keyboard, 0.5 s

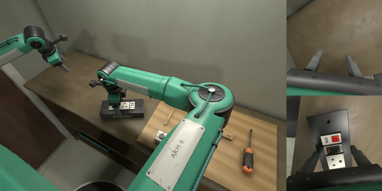R -142 585 446, 1 100 1, -1 -1 100, 85. L -440 490 654, 7 94 34, 43 28 -86, 61. Base. Camera 635, -3 76 65, 100 4 0

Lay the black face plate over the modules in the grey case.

R> d1 f1 z15
